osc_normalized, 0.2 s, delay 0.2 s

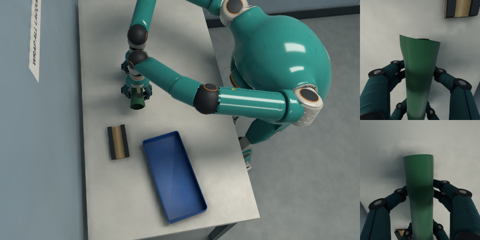R 494 -262 58, 8 -4 -100, -94 32 -9, 37, tips 0 -26 145, 12 28 146, -12 28 146. L 532 -153 59, 9 -3 -100, 94 -31 9, 38, tips 0 27 145, 12 -27 146, -12 -28 146. Base. Camera 703 529 1197, -23 -40 -89, -91 41 5

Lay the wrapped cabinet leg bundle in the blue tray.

[0.000, 0.000, 0.000, 0.000, 0.000, 0.000, 0.65, 0.000, 0.000, 0.000, 0.000, 0.000, 0.000, 0.000, 0.000, 0.000, 0.001, -0.002, 0.003, 0.000, 0.000, 0.000, 0.64, 0.000, 0.000, 0.000, 0.000, 0.000, 0.000, 0.000, 0.000, 0.000, 0.000, 0.000, 0.000]
